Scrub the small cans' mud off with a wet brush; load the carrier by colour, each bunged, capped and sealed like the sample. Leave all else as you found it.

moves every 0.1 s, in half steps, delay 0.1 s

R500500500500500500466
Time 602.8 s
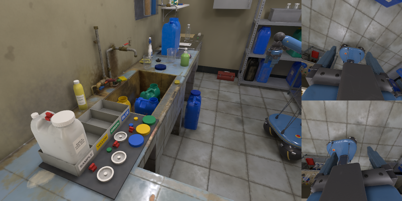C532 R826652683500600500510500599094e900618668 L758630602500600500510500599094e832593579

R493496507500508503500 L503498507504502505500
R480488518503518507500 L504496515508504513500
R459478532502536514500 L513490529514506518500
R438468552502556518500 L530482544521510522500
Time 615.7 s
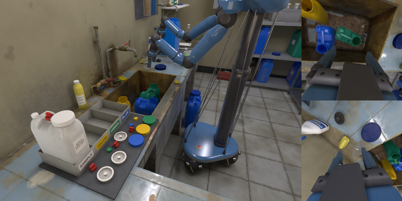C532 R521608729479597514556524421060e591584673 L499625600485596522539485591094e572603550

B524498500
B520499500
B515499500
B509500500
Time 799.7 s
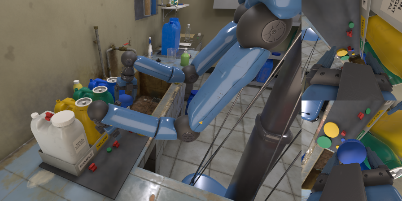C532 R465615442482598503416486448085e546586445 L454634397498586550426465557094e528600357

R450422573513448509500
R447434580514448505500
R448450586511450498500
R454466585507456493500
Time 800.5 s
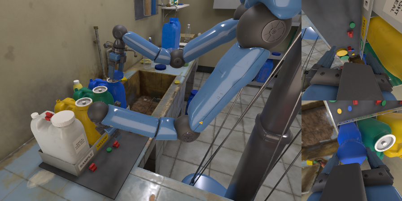C532 R450594472479598502463494407085e530569460 L454634397498586550425465556094e528600357

hold
hold
hold
R490506500
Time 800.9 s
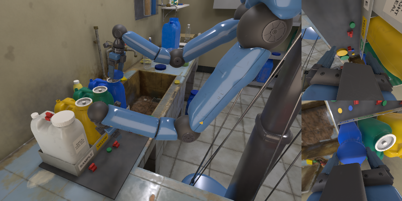C532 R450593472479598502463494407085e530569460 L454634397498586550425465556094e528600357

R487506501 L496506499
R488504499
hold
hold
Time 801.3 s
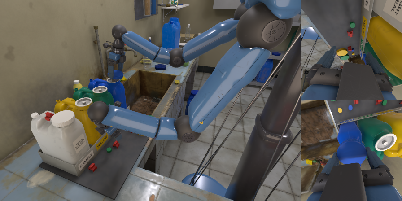C532 R450594472479598502463494407085e530569460 L454634397498586550425465556094e529601357

hold
R487508501499500494500
R483512503499500492500
R476518505498500486500
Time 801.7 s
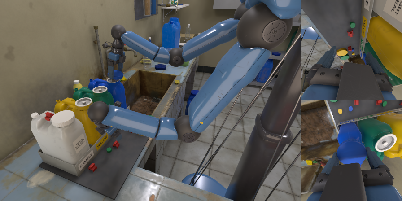C532 R450594472481598502463495407085e529568460 L455634397498586550425465556094e529601357

R471526506498500479500
R469530505498500479500
R478538504498500479500
R486544502498500482500
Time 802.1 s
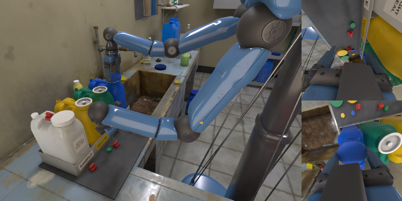C532 R446598473495600500463498407085e522556461 L454634397498586550425465556094e529601357

R492548501498500486500 L496506502
R496546499498500489500 L505512511496498499500
R497540500500506490500 L514520525491498496500
R496536499500534490500 L531530547483496493500
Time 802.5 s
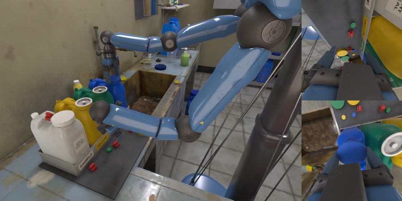C532 R446602473500600500463499407085e519548462 L456635399498588548424467557094e529601358

R494534501501566491500 L543540563477494491500
R494534501500590490500 L549544575474494491500
R494534501500606490500 L554546579473494490500
R496536499501612491500 L557546578473492493500
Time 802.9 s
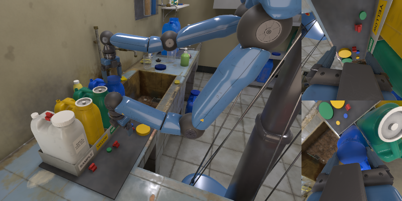C532 R445602473500600499420499440085e519547461 L467643413502595532420482558094e534602363

R496536499501612491500 L556544577472492497500
R493536500500612490500 L553546577474494499500
R494538501500612490500 L549550575477494501500
R508572499501612486500 L547558565478494504500
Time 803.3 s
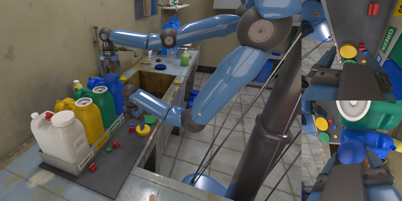C532 R442596473496600499402497520086e518544462 L480652430503599512417495555094e538602372

R521596498500612480500 L539560555480496503500
R515572496499612484500 L525550538489498502500
R497542500500612490500 L510540520494498501500
R493542503501612488500 L497524510
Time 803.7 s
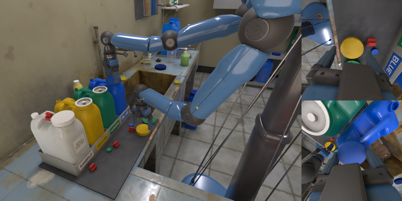C532 R446603473499600500451499587085e519547461 L489663440500600500415500553094e539600379

R490542503498612489500 L492512504
R490542503500614490500
R493542503500612490500
R502542501500612490500
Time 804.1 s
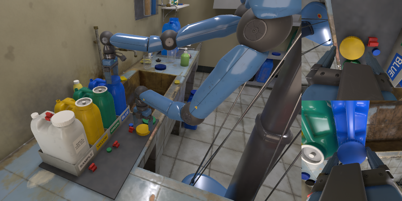C532 R445602474499600500534500594085e518546462 L488665441500600500415500553094e539600380

R507548497501612488500 L498502499
R508548499501614488500
R504546498501614488500
R496540502500612490500
